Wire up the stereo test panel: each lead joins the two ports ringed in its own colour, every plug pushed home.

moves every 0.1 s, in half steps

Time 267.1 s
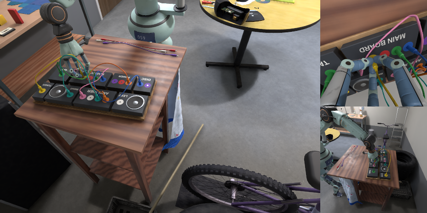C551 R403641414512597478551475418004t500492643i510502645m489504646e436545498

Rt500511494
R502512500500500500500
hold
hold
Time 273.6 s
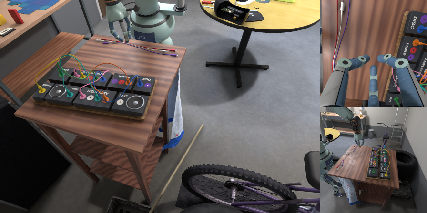C551 R453619448515598491443501418021t500481647i516509647m484509646e460515528

R577532551511550491500
R577534551511550491500
R575536549513552489500
R573538547515554489500
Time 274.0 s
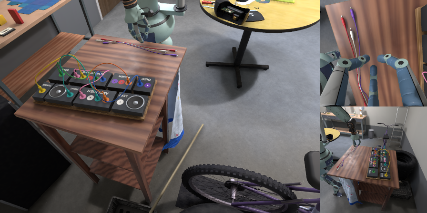C551 R472628460519598493414513451021t500481647i516509647m484509646e464513533

R569542544515556489500
R564542542513556489500
R554542535513556491500
R540538527513552491500
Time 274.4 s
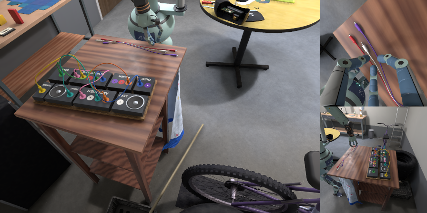C551 R486637468523597493403523493021t500481647i516509647m484509646e466513533

R529536520511548491500
R517530511508540493500
R510522507508532495500
R504516502506524494500
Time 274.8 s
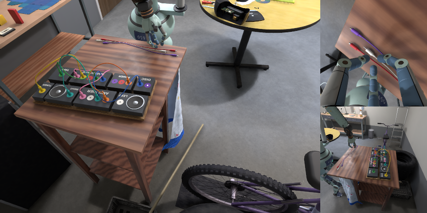C551 R489643471526596493406527522021t500481647i516509647m484509646e467514529

R502510502502514496500
hold
hold
hold
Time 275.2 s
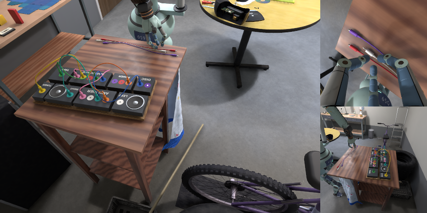C551 R489644471527596492408528526021t500481647i516509647m484509646e467515528

R512510495502498500500
R521518491502496500500
R516520493500496502500
R508520496
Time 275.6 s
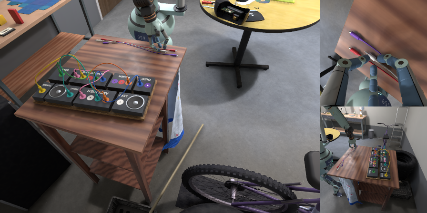C551 R493648470526596493407527524021t500481647i516509647m484509646e468517525

R502520500500498500500
R500520500
R502514498
R506506498
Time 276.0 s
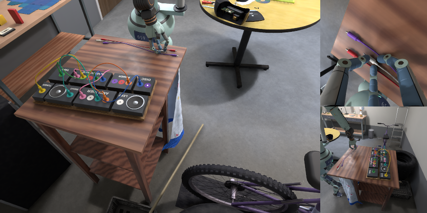C551 R493651469526596493407527523020t500482647i515510646m484509646e468518521

R510506499
R510506497t500499500
R508506498i502499500
Ri503499501
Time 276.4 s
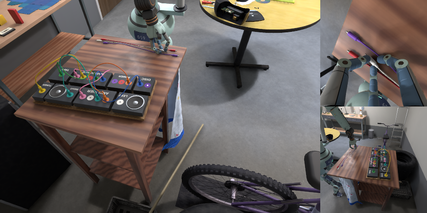C551 R494651469526596493407527523019t500483646i514510646m484509646e469518521

hold
Rt500497501i503499501
Ri504499501
Ri504499502
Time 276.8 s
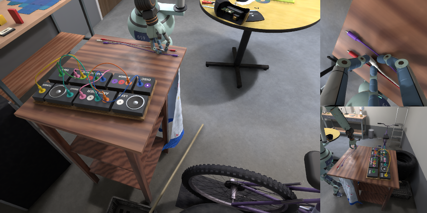C551 R494651469526596493407527523020t500481646i515509646m484509646e469518521

hold
Rt500499501i504499502
hold
Ri505499502
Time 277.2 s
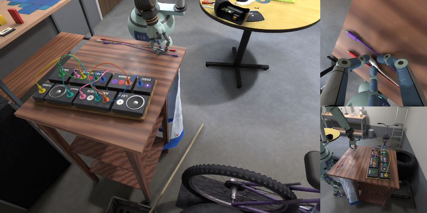C551 R494651469526596493407527523020t500481647i515509646m484509646e469518521

Rt500499501
Ri505500502
Ri505500502
Rt500500501i499498501m503498500
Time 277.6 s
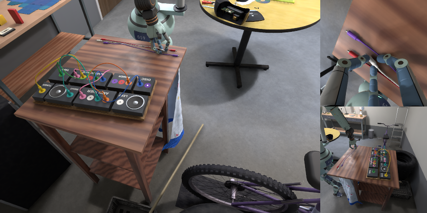C551 R494651469526596493407527523020t500481647i515509646m484509646e469518521

R504504498t500501500i497498501
R508502498i496498500m504498500
R510504499i495497500m500501500
R508504498t500499500i495497500m499501500
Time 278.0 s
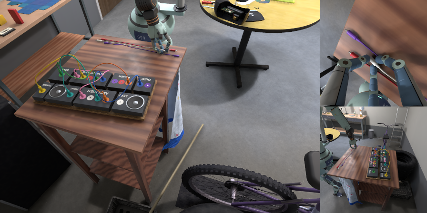C551 R495651468526596493407527523015t500482647i511507647m486508647e469519521

R504504500500500498500t500502499i498498499m503499499
R504502500t500506498i495496496m508496497
R504494500t500507497i494496495m510495496
R502484500
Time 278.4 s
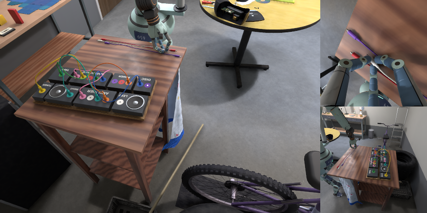C551 R496650468527596493407528523010t500486645i511504646m488507646e470518521

R500470500
R500460500
R500470500i493498497
R500488500
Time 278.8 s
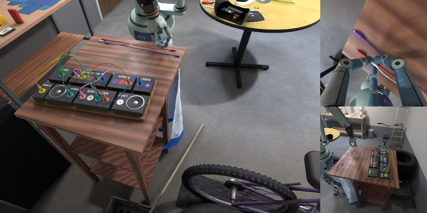C551 R496643468527596493407528523010t500487645i511504646m488506646e469516526

hold
hold
hold
R500482496497490510500t500503499i491497496m508496496
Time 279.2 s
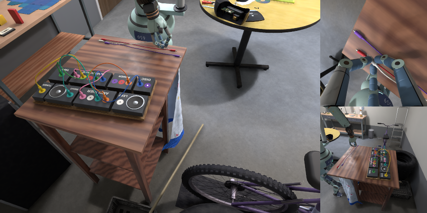C551 R496643468526596494406527522009t500487645i511504646m488506646e469516527

R497462488495480518500t500504499
R490450473493472524500i491497495m509496495
R483444455490468529500
R474446438490466531500
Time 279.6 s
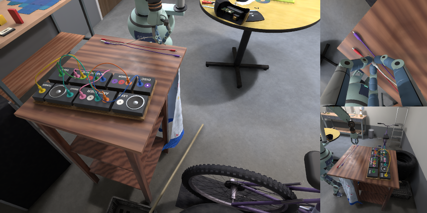C551 R493632461509599491400509500009t500488645i511504646m488506646e470514531

R467448424490464531500i491497495
R461458415490468529500
R459466415490470527500
R457470413490470527500
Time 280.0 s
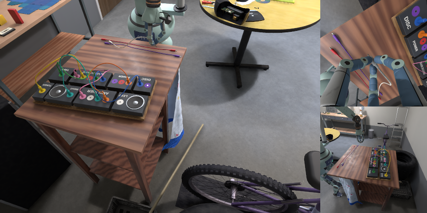C551 R483623442490598484404487475008t500488645i511504646m488506646e471516526

R455474409490470527500
R455480409490472525500
R453486409490472525500m509497496
R453490409490472525500
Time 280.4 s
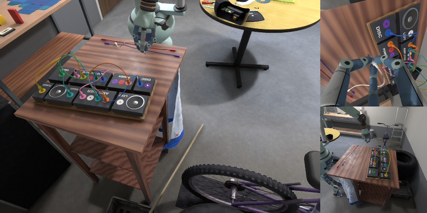C551 R474618425477594476414469459008t500488645i510504646m488506646e472521517

R454492407490472525500
R455498409490470525500
R454504407488468525500
R453512409488468527500
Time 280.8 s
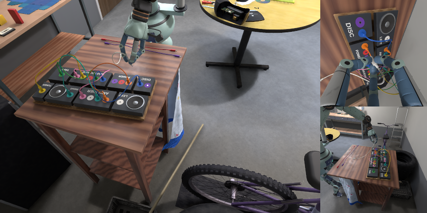C551 R462617402466586462436449443009t500488645i510504646m488506646e473528506

R453520411488466529500
R457530413488466529500
R461542423490470527500
R469556442493480518500t500503498
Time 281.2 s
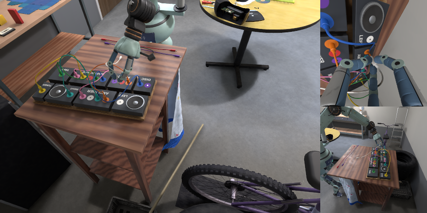C551 R452624383459575448462434435008t500488645i510504645m488506646e472538496

R480564461496490508500t500504498m509495495
R494554466
R504534468
R505518480
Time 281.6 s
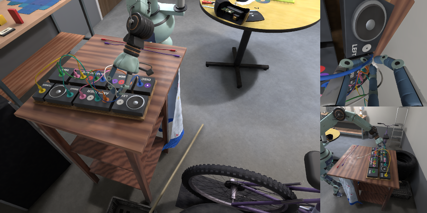C551 R451634376459574446465433435008t500488644i510504645m488505646e471548488

hold
hold
hold
hold
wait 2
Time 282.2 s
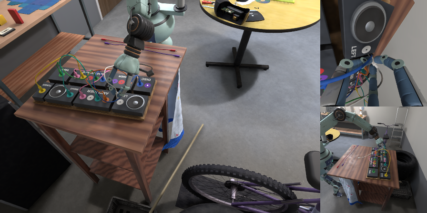C551 R451634376459574446465433435008t500488644i510504645m488505646e471549487

hold
hold
hold
hold
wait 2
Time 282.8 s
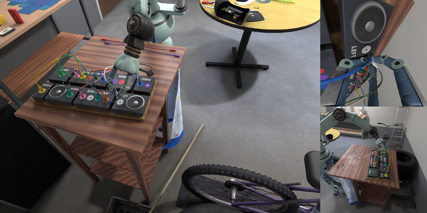C551 R451634376459574446465433435008t500488644i510504645m488505646e471549487

hold
hold
hold
hold
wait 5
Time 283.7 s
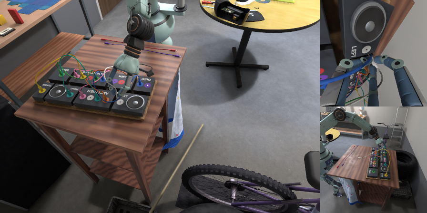C551 R451634376459574446465433435008t500488644i510504645m488505646e471549487

R502502502502500498500
R504504504506500496500
R502508504
R500512500
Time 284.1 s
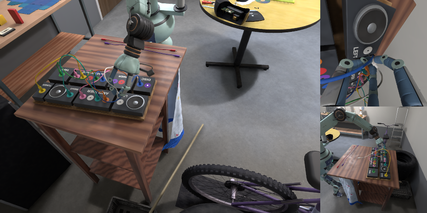C551 R452635377460576448464435433008t500488644i510504645m488505646e471549487

R500508494
R503502490
R502500492
hold
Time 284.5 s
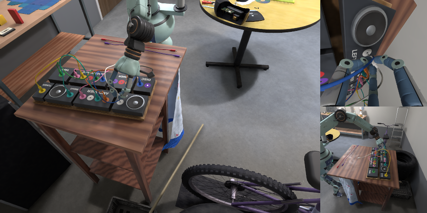C551 R452636375460576448464435433008t500488644i510504645m488505646e472551486

hold
hold
R500500500502500498500
R500502500504498494500
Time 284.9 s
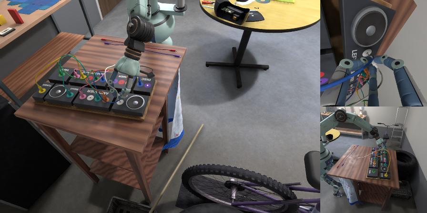C551 R452636375460576448464435433008t500488644i510504645m488505646e472551486

R498504500
R498508500
R500510500
R500510500
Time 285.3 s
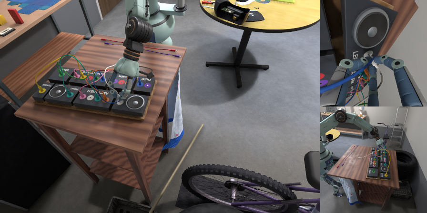C551 R452638375463578449463437432007t500489644i510504645m488505646e471552486

R500512500i491497496
R500512500
Rm510497496
Rt500501500
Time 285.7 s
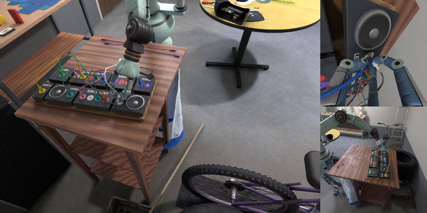C551 R452639375463577449463437432007t500490643i510504645m488505646e471552485

R498508498
hold
hold
R498510500t500503499i489495495m512494494
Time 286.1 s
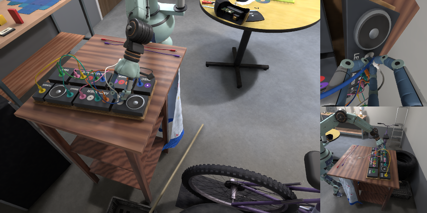C551 R452639375463577449463437432007t500491644i510504645m488506646e471552485

R498512500t500506497i484492491m517492491
Rt500507496i483492490m518491490
R500508498i483492490
hold
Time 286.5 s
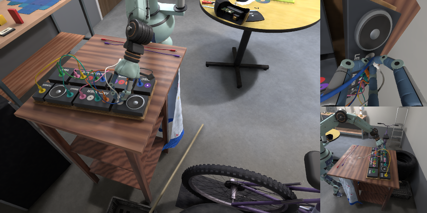C551 R452640375463577449463437432005t500492643i510504645m488505646e471553485

hold
hold
R500504500t500506497
R500500500t500503499i488495493m513494493
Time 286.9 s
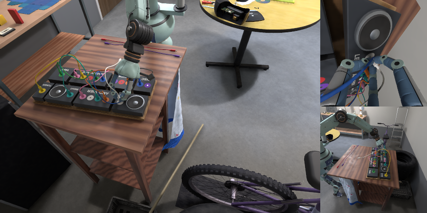C551 R452640375463577449463437432005t500492643i510504645m488505646e471552485

R500498500t500496502i497501498m504500498
R498498498502498498500t500492503i504505501m498504500
R496498498512494493500t500492503i505505501m497504501
R496498496521490485500t500494502i504505501m497504500
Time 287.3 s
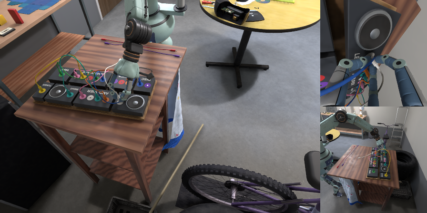C551 R452639375465580452463441428014t500485646i513507646m486507646e470553485

R496498496523488481500t500498501m498503501
R496496496523488479500i501501500m499501500
R496496496525488480500
R496496494523488481500m501499500
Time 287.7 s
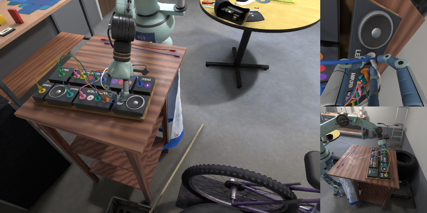C551 R452639375482592465462461416019t500483647i515509646m485509646e466560481

R498498496515492489500i500499500
hold
hold
hold
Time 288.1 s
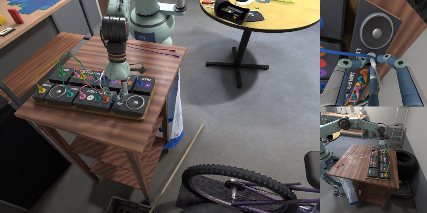C551 R452639374488595471464468412019t500483647i515508646m485508647e464566479

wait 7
Rm500501500
hold
hold
Rm500500499
hold
hold
hold
hold
hold
hold
Rm500500501
Rt500505500i496498501m503498501
R498498502i496498500
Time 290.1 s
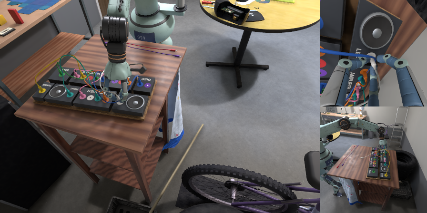C551 R452639374487595471464468412017t500484647i515508647m485509647e464565479

R496498504498500500500t500506500i495498500m505497500
Rt500506499i494497499m500500499
Rt500502499
R502500500t500500499i494497499
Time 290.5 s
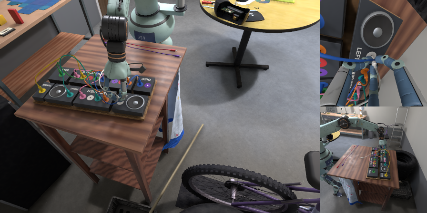C551 R451638375488595470464467413011t500489647i511506648m486508647e464564479

R502500502i494496499
R502504502i493496499
R500508502t500502499i495498497m504498498
R500508502t500509496i487494492m512493494
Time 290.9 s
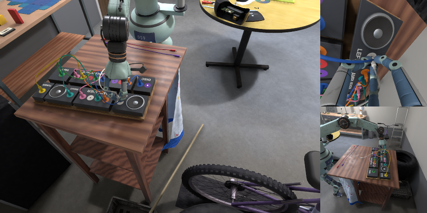C551 R452639375488594470464467413010t500488647i509504648m485508647e464563480

Rt500515492i479489485m520489488
Rt500517490i475486481m523487485
hold
R498502500
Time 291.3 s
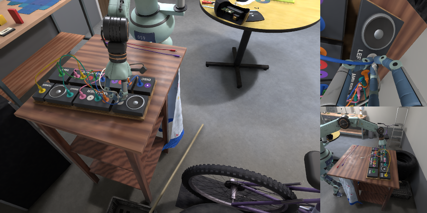C551 R452639375488595470464467413005t500491645i508503647m488508646e464563480

Ri476488483
hold
hold
R498506500
R498512500
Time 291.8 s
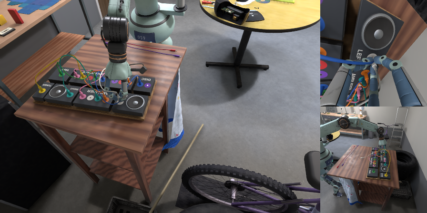C551 R452639375488594470464467413005t500492645i508503647m488508646e464563479

R498516500
R498520500
hold
hold
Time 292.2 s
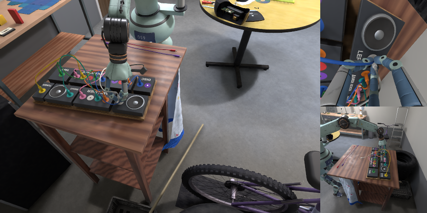C551 R452640375488594469464467413005t500492645i508503647m489508645e464564479

hold
R496520500504502500500
R496522500
hold
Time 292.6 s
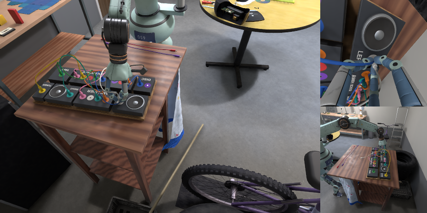C551 R452641375487595470463467413005t500492645i508503647m489509645e464565479

hold
hold
R498508500t500513493i479489485m518487488
R500502500t500504497i490496492m509492494
R500500500t500494501i503503499m499498500
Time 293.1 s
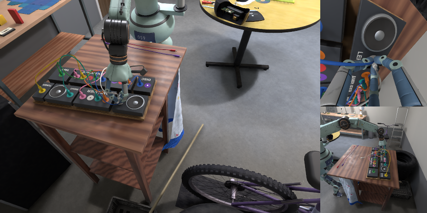C551 R452641375487595470463468413005t500492645i509503647m489508645e464565479

R500498500t500490502i507506500m495501501
R500476504t500490502i507506500
R502448506m495501501
R501424512t500498500i502502500
